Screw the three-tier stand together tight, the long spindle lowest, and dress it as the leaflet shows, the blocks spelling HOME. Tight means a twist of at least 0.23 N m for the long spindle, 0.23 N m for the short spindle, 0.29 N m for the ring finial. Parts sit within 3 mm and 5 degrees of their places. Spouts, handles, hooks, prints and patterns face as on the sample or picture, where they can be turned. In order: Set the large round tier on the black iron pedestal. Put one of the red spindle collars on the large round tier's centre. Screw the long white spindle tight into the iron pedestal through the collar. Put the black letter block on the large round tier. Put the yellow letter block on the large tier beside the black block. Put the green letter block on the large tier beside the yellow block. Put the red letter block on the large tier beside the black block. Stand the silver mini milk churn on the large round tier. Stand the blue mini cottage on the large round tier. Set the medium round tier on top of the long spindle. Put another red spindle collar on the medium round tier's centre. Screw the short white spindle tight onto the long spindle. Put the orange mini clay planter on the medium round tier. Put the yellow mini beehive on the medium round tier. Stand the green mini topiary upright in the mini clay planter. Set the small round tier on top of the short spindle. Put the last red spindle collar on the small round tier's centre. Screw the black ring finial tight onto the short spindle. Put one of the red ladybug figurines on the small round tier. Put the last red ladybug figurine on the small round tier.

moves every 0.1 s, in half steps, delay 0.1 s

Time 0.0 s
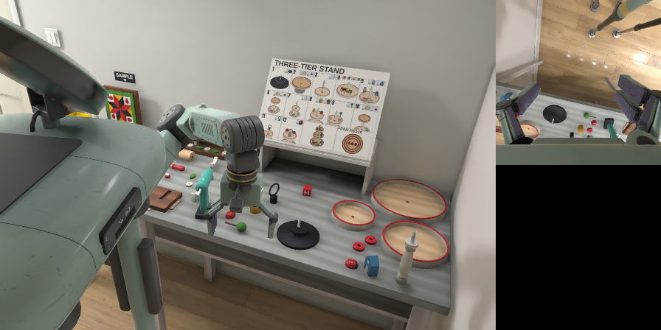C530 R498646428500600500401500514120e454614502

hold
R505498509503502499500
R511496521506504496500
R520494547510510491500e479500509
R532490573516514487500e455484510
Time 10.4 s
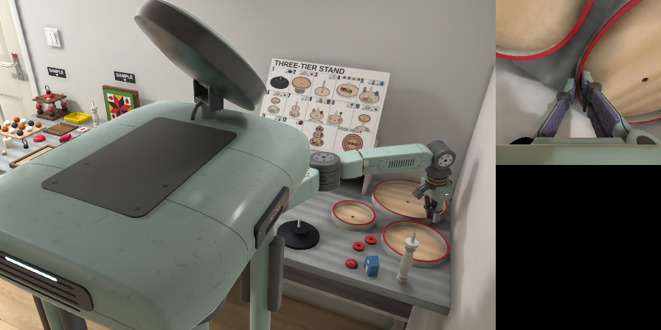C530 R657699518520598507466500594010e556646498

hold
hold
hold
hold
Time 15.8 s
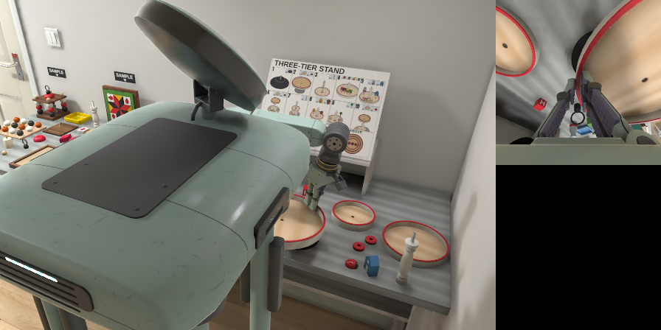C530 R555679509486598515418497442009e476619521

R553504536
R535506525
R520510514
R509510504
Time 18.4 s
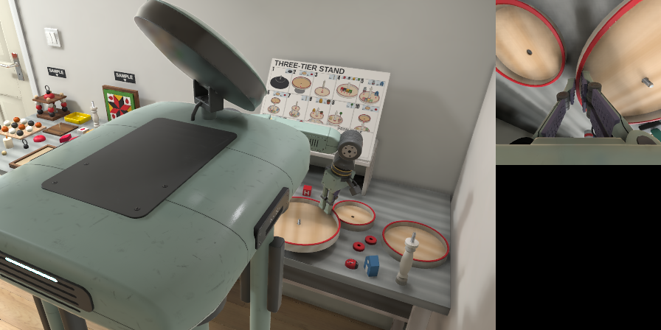C530 R567690518487598516418499442009e486624524

R500510500
R500508500
hold
hold
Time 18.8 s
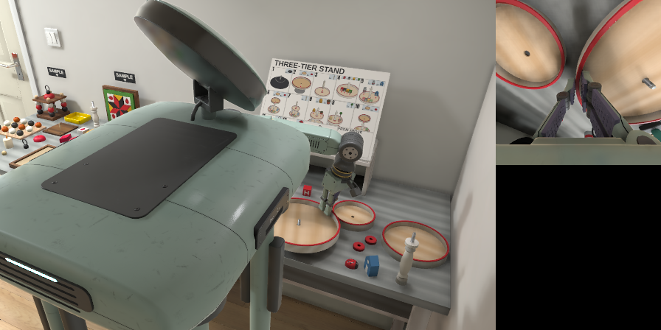C530 R568691517486598515418497442009e487625524

R500498500499500502500
hold
hold
hold
hold
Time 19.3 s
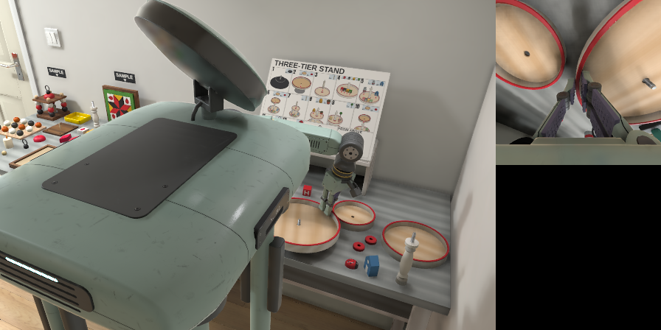C530 R568691518486598515418497442009e487625524

R500500500500500500511
hold
hold
hold
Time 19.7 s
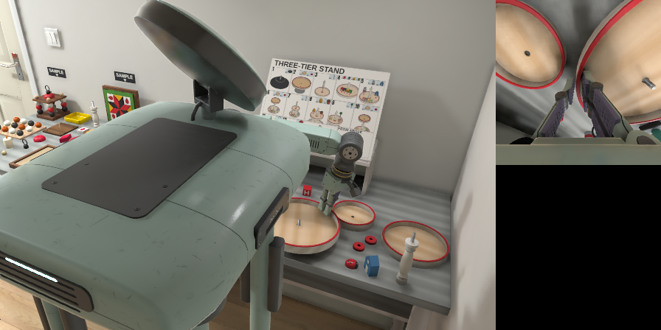C530 R568691518486598515418498442016e487625524

hold
hold
R501486498
R504468495
R508446490500498500500
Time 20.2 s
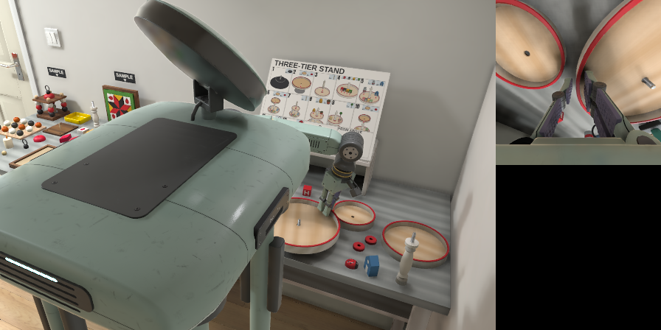C530 R568691518486598515418497442020e487624524

R511432487499496497500
R515438482498486495500
R518456477499474491532
R525482465497466490500
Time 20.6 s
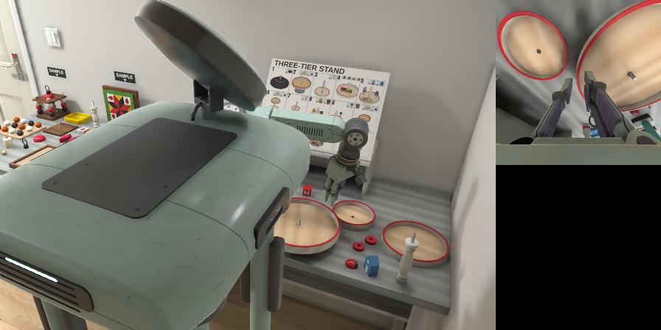C530 R570678515487598514421498439020e489619522

R531500454497464490500
R536512446495464490500
R536520441495464490500
R537528439495462490500
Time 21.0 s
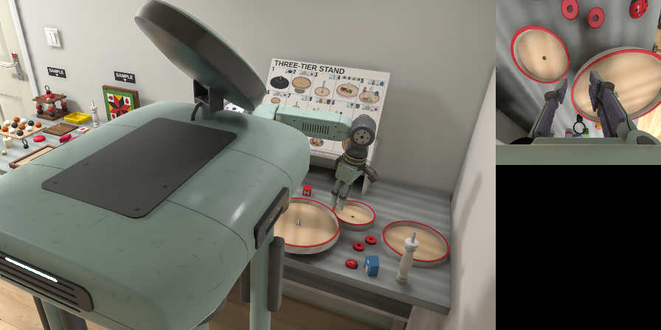C530 R576676506491599510438502421042e493617521

R535530443495462490500
R535532445495462491500
R533534449495464491500
R529534453495468491500
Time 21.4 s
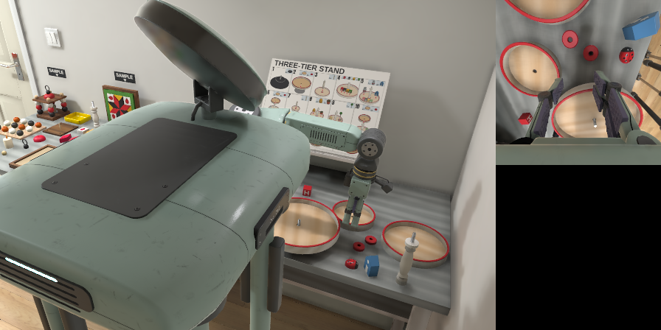C530 R583682494496600505462503408052e500618521

R522528466494474493500
R513522477495482496500
R507516488497488497500
R502508494499494497500
